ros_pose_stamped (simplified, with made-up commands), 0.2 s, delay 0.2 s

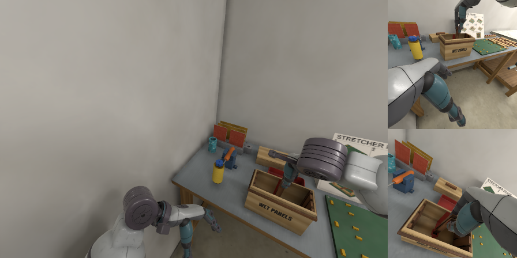R 568 -326 189, 3 0 -100, 85 -53 3, 2, tips 21 41 153, 24 72 155, 9 56 78. L 375 -11 98, -40 -41 -82, -78 62 7, 119, tips 21 14 152, 30 -130 154, 6 -130 154. Base. Camera 170 6 645, 86 6 -51, 7 -100 0
right_pose: {position: {x: 0.5682, y: -0.3264, z: 0.1893}, orientation: {x: 0.876, y: 0.483, z: 0.016, w: 0.006}}
right_gripper: {position: 0.0023}
right_thumb: {thumb_x: 0.0211, thumb_y: 0.0411, thumb_z: 0.1529}
right_index: {index_x: 0.0241, index_y: 0.0718, index_z: 0.1547}
right_middle: {middle_x: 0.0086, middle_y: 0.0560, middle_z: 0.0782}
left_pose: {position: {x: 0.3747, y: -0.0110, z: 0.0976}, orientation: {x: 0.426, y: -0.854, z: 0.099, w: 0.282}}
left_gripper: {position: 0.1190}
left_thumb: {thumb_x: 0.0214, thumb_y: 0.0135, thumb_z: 0.1519}
left_index: {index_x: 0.0299, index_y: -0.1296, index_z: 0.1536}
left_middle: {middle_x: 0.0058, middle_y: -0.1301, middle_z: 0.1545}
base: {forward: 0.0000, left: 0.0000, turn_left: 0.000}

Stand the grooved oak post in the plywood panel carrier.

right_pose: {position: {x: 0.5675, y: -0.3266, z: 0.1801}, orientation: {x: 0.876, y: 0.483, z: 0.010, w: 0.008}}
right_gripper: {position: 0.0000}
right_thumb: {thumb_x: 0.0238, thumb_y: 0.0551, thumb_z: 0.1489}
right_index: {index_x: 0.0261, index_y: 0.0579, index_z: 0.1508}
right_middle: {middle_x: 0.0086, middle_y: 0.0560, middle_z: 0.0780}
left_pose: {position: {x: 0.3750, y: -0.0108, z: 0.0977}, orientation: {x: 0.426, y: -0.853, z: 0.100, w: 0.283}}
